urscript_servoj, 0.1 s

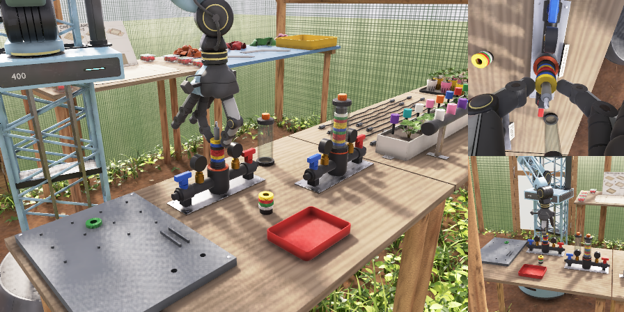R joints 1 49 47 108 -49 47 -127, 587 356 135, 0 0 -100, -94 -34 0, 30, tips 0 -28 175, 30 124 158, 0 25 178, -30 123 158. Torso joints 521. Camera 1447 -19 459, -83 41 -37, 45 89 -2
servoj([0.0119, 0.8531, 0.8209, 1.8784, -0.8596, 0.8140, -2.2091])
rq_move(204)
set_thumb([0.000, -0.028, 0.175])
set_index([0.030, 0.124, 0.158])
set_middle([0.000, 0.025, 0.178])
set_ring([-0.030, 0.123, 0.158])
set_torso([0.521])

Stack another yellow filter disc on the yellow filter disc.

rq_move(231)
set_thumb([0.000, -0.021, 0.174])
set_index([0.030, 0.114, 0.166])
set_middle([0.000, 0.013, 0.174])
set_ring([-0.030, 0.113, 0.166])
